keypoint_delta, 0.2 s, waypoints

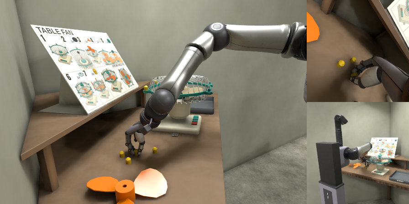R -70 323 559, 1 100 0, -85 1 53, 8, tips 13 30 104, 20 49 105, 5 52 105, -9 36 47. Base. Camera 1096, -1 27 96, 100 4 0

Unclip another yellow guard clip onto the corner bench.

R500500500504501498496501503t500498500i500502500m500502500r500500500 B500500500
